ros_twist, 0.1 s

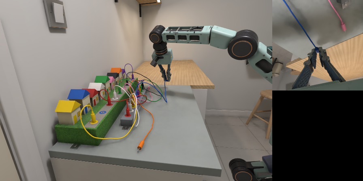R 584 -284 70, -15 -47 -87, 96 -27 -1, 10. Base. Camera 559 659 303, 21 -93 -31, -98 -21 -5

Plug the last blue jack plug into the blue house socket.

twist: {linear: {x: -0.057, y: 0.186, z: 0.088}, angular: {x: 0.79, y: -0.21, z: -0.71}}
gripper: {position: 0.000}
cmd_vel: {linear: {x: 0.000, y: 0.000}, angular: {z: 0.00}}
